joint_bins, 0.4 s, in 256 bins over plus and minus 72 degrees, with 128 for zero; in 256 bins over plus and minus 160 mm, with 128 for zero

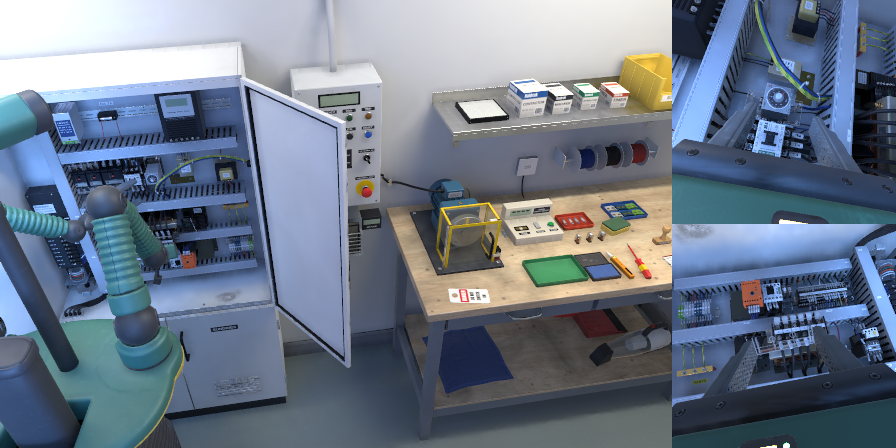R joints -20 27 -16 137 -19 -39 14, 558 -122 1080, 78 20 -59, -26 97 -2, 74. L joints 26 49 52 108 -19 -43 66, 694 -37 1249, 85 -52 -4, -4 1 -100, 69. Torso joints 757. Base. Camera -888 -684 2259, 80 -3 -60, -6 -100 -3

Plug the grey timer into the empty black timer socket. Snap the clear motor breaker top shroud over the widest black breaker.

118 127 130 120 145 115 117 161 150 109 131 155 141 136 137 161 128 128 128 128
